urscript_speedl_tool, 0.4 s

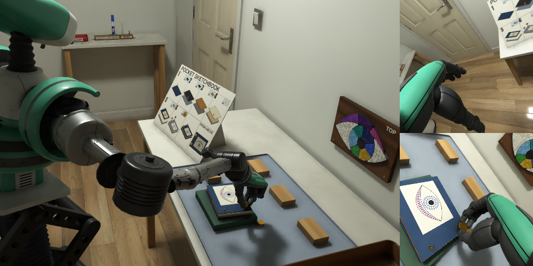R 159 693 921, 1 100 1, 70 -1 71, 10, tips 15 35 123, 23 62 125, 6 58 124, -10 43 56, -22 42 51. L -550 385 1505, 0 100 0, -69 0 -72, 96, tips 15 12 123, 21 -106 124, 4 -106 125, -13 -107 122, -28 -104 102. Base. Camera 771, 2 45 89, 100 -3 0

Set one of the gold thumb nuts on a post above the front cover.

speedl(in_tool([0.001, -0.001, 0.012, 0.00, 0.00, 0.00]), a=5) # right
rq_move(255) # right
set_thumb([0.000, 0.000, 0.000]) # right
set_index([0.000, 0.000, 0.000]) # right
set_middle([0.000, 0.000, 0.000]) # right
set_ring([0.000, 0.000, 0.000]) # right
set_little([0.000, 0.000, 0.000]) # right
speedl(in_tool([0.000, 0.000, 0.000, 0.00, 0.00, 0.00]), a=5) # left
rq_move(0) # left
set_thumb([0.000, 0.000, 0.000]) # left
set_index([0.000, 0.000, 0.000]) # left
set_middle([0.000, 0.000, 0.000]) # left
set_ring([0.000, 0.000, 0.000]) # left
set_little([0.000, 0.000, 0.000]) # left
set_base([0.000, 0.000, 0.000])
